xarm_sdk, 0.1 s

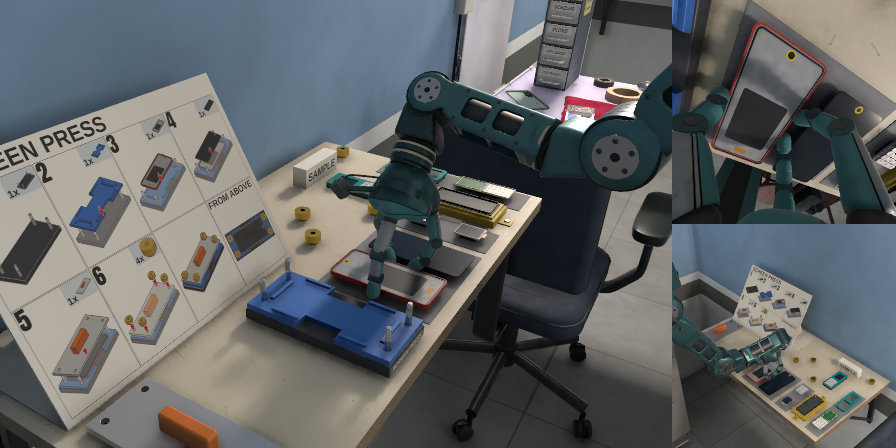R 503 -73 861, 0 0 -100, -21 -98 0, 63, tips 0 -77 154, 18 11 153, -18 10 153. Base. Camera 332 745 1392, 27 -83 -49, -94 -33 3
arm.set_servo_cartesian([502.6, -73.1, 860.9, -179.9, 0.1, -12.2])
arm.set_gripper_position(360)
arm.move_thumb(0.0, -76.8, 154.0)
arm.move_index(18.3, 10.5, 152.9)
arm.move_middle(-18.2, 10.5, 153.3)
base.move(0.0, 0.0, 0.0)

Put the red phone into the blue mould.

arm.set_servo_cartesian([502.6, -73.3, 860.6, -179.9, 0.1, -12.2])
arm.set_gripper_position(270)
arm.move_thumb(0.0, -58.0, 156.9)
arm.move_index(11.3, 6.6, 149.9)
arm.move_middle(-11.4, 6.6, 149.5)
base.move(0.1, 0.0, 0.0)
